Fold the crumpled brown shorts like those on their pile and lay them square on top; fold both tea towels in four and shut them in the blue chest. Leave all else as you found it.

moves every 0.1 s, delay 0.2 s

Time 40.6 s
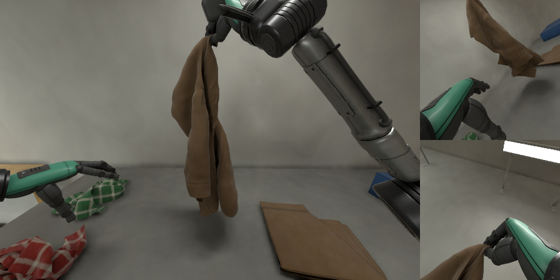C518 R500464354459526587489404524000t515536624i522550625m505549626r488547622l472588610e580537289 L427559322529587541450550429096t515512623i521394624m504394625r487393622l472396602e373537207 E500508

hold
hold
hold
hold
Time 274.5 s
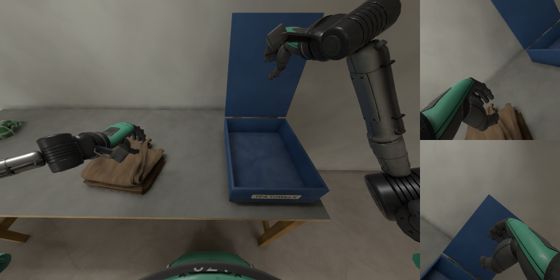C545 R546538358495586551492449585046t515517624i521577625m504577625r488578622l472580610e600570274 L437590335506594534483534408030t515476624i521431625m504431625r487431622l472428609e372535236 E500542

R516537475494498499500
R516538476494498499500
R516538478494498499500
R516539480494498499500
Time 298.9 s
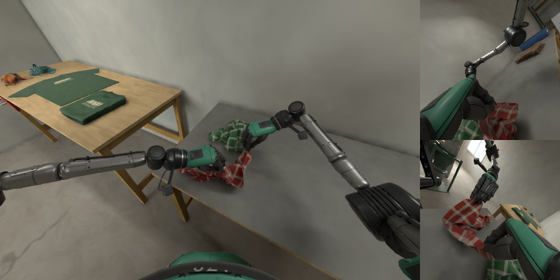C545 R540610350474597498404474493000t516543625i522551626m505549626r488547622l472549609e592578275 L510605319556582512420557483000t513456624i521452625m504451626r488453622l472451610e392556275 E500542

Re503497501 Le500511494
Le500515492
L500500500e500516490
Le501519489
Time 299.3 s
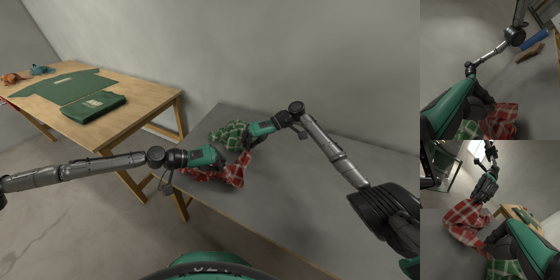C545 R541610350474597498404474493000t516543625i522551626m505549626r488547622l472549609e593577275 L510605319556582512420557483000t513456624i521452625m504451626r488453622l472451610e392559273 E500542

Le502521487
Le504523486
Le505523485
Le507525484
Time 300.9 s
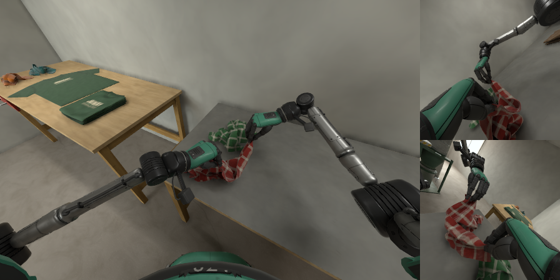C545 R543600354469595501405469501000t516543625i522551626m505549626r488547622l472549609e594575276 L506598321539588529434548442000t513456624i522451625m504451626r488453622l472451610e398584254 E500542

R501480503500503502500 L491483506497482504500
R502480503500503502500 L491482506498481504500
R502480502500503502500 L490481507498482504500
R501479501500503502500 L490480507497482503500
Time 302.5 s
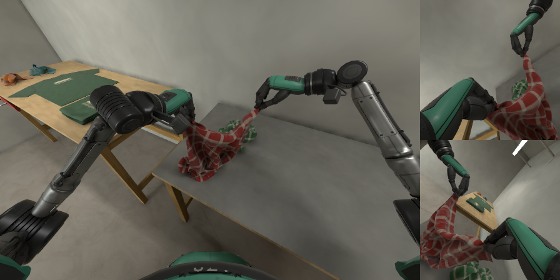C545 R542560356463589526426455551000t517543625i522553626m505547625r488547622l472549609e607570266 L483560340520589540460545420000t513455624i522451625m504452626r488453622l472451610e405581268 E500542

R499484499501508501500 L489483510502502499500
hold
hold
R500500500 L500499500
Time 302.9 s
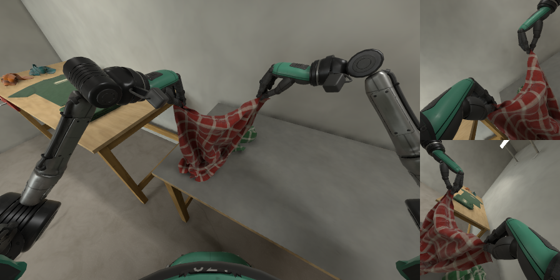C545 R542553356465588531434453559000t517543625i521553626m505547625r488547622l472549609e608568266 L478553344522588541458547422000t513455624i522451625m504452626r488453622l472451610e403578270 E500542

hold
hold
hold
hold
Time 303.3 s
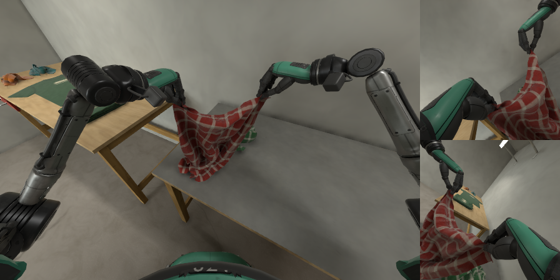C545 R542553356465588531434453559000t517543625i521553626m505547625r488547622l472549609e608568266 L478553344522588542458547422000t513455624i522451625m504452626r488453622l472451610e403578270 E500542

B497499498
B491497493
B482494485
L502498496500500500500 B472490478
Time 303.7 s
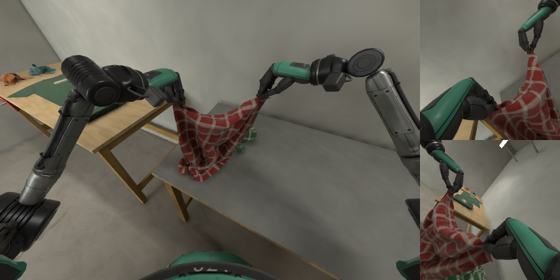C545 R542553355465589531434453559000t517543625i521553626m505547625r488547622l472549609e609568265 L478553344522588541459547422000t513455624i522451625m504452626r488453622l472451610e404578269 E500542

B463487471
B455484464
R502498497500501501500 B448483458
B442481454
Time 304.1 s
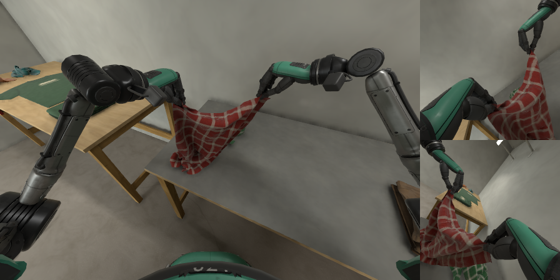C545 R542553356465588531434453559000t518544625i521553626m505547625r488547622l472549609e608568265 L478553344522588541459547422000t513455624i522451625m504452626r488453622l472451610e403578270 E500542

L499499498 B439481451
Ri497473487 B436480449
B435479448
B435479448
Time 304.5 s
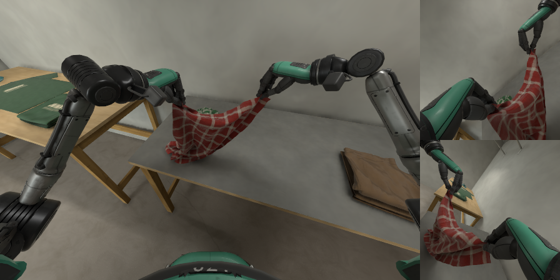C545 R542553356465588531435453559000t518544625i521553627m505546625r488547622l472549609e608568266 L478553344522588541459547422000t513455624i522451625m504452626r488453622l472451610e403578270 E500542

B437480449
R499500500 B439481452
B444481456
B451483461
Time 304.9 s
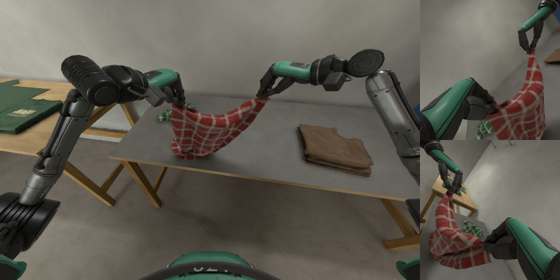C545 R542553356465588531435453559000t519544625i522554627m505544624r488547622l472549609e608569266 L478553344522588541458547422000t513455624i522451625m504451626r488453622l472451610e403578271 E500542

B458486466
B466489472
B475491479
B485494488
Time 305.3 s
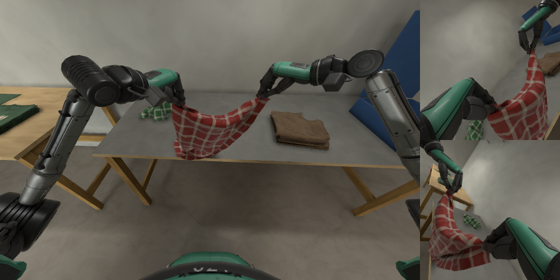C545 R542553356465588531435453559000t519544625i522554627m505544624r488547622l472549609e608569266 L478553344522588542458547422000t513455624i522451625m504451626r488453622l472451610e403578271 E500542

hold
hold
hold
hold
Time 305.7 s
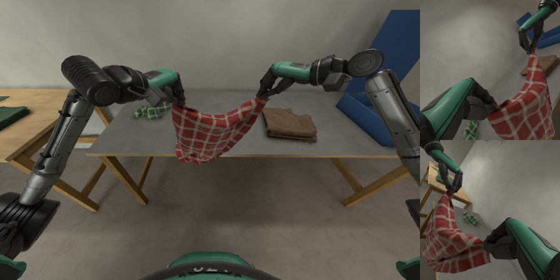C545 R542553356465588531435453559000t519544625i522554627m505544624r488547622l472549609e608569266 L478553344522588542459547422000t513455624i522451625m504451626r488453622l472451610e403578271 E500542

hold
hold
hold
hold
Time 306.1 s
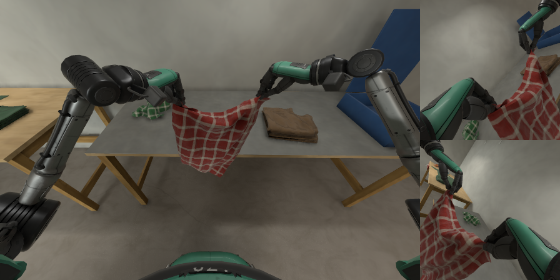C545 R542553356465588531435453559000t519544625i522554627m505544624r488547622l472549609e608569266 L478553344522588541459547422000t513455624i522451625m504451626r488453622l472451610e403578271 E500542

hold
hold
hold
hold
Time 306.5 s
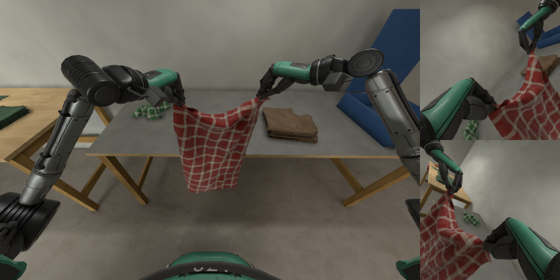C545 R542553356465588531435453559000t519544625i522554627m505544624r488547622l472549609e608569265 L478553344522588541459547422000t513455624i522451625m504451626r488453622l472451610e403578270 E500542

R500499498500502500500 L496499502500501500500
R499499497501505501500 L490500506501503500500
R498499496501507501500 L483500509501504499500
R497500495501509501500 L479500511501505499500
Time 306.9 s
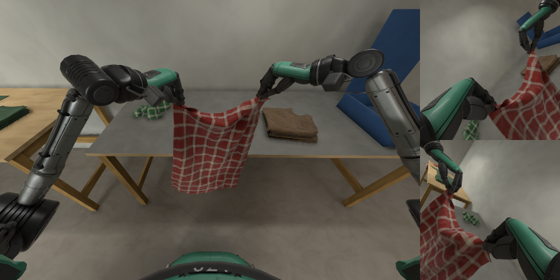C545 R542553355465588533437452561000t519544625i522554627m505544623r488547622l472549609e609569265 L476553345523588541457547423000t513455624i522451625m504451626r488453622l472451610e402578270 E500542

R497499494502510501500 L477500512501506499500
R497499494502511501500 L478500513502506499500
R498499495501509501500 L482500511502504499500
R499500496500506500500 L487500508501503499500
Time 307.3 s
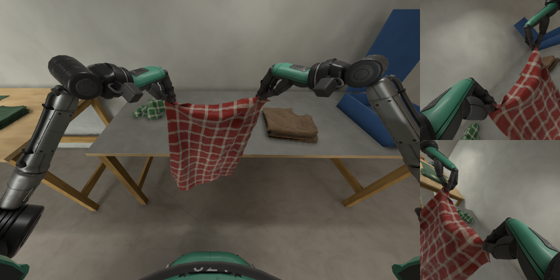C545 R541553353469587539446450568000t520544625i522554627m505543623r488547622l472549609e611569261 L468553350527587541452549427000t513455624i521451625m504451626r488453622l472451610e398576266 E500542

R500500498500503500500 L493499504
hold
L500499500
hold
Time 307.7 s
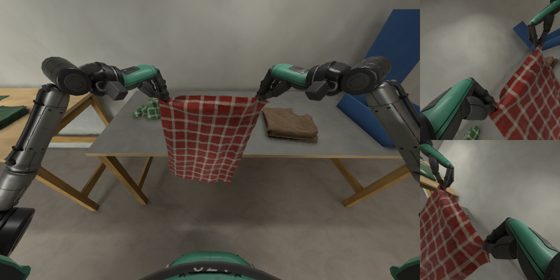C545 R541553353471587541450450571000t520544625i522554627m505543623r488547622l472549609e611570260 L464553353529586541451550429000t513455624i521451625m504451626r488453622l472451610e396576264 E500542

R500499500
hold
hold
hold
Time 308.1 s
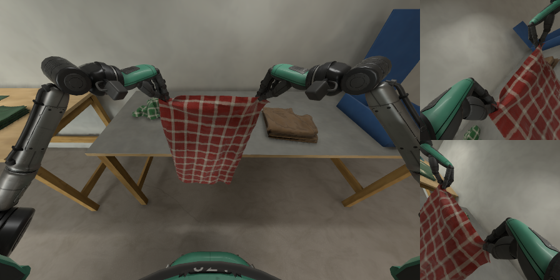C545 R541553353471587541450450571000t520544625i522554627m505543623r488547622l472549609e611570260 L464553353529586541451550429000t513455624i521451625m504451626r488453622l472451610e396576264 E500542

hold
hold
hold
hold
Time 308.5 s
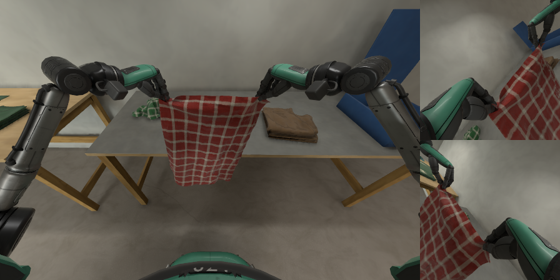C545 R541553353471587541450450571000t520544625i522554627m505543623r488547622l472549609e611570260 L464553353529586541451550429000t513455624i521451625m504451626r488453622l472451610e396576264 E500542

hold
hold
hold
hold
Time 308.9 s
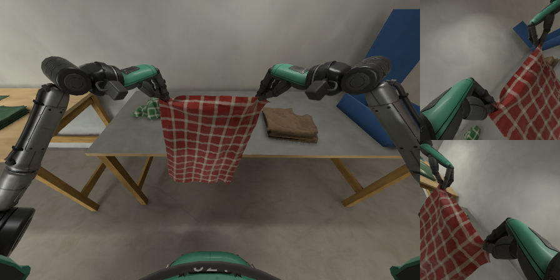C545 R541553353471587541450450571000t520544625i522554627m505543623r488547622l472549609e611570260 L464553353529586541451550429000t513455624i521451625m504451626r488453622l472451610e396576264 E500542

hold
hold
hold
hold
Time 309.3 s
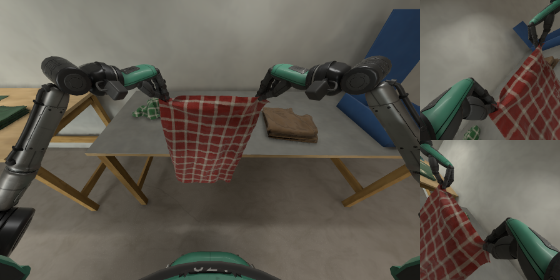C545 R541553353471587541450450571000t520544625i522554627m505543623r488547622l472549609e611570260 L464553353529586541451550429000t513455624i521451625m504451626r488453622l472451610e396576264 E500542

hold
hold
hold
hold
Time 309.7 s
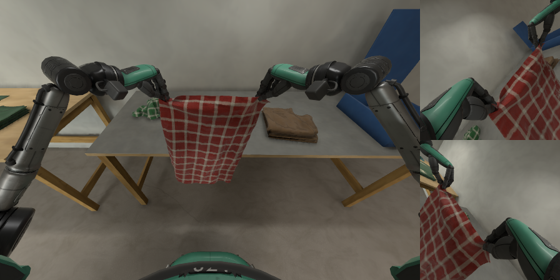C545 R541553353471587541450450571000t520544625i522554627m505543623r488547622l472549609e611570260 L464553353529586541451550429000t513455624i521451625m504451626r488453622l472451610e396576264 E500542

hold
hold
hold
hold
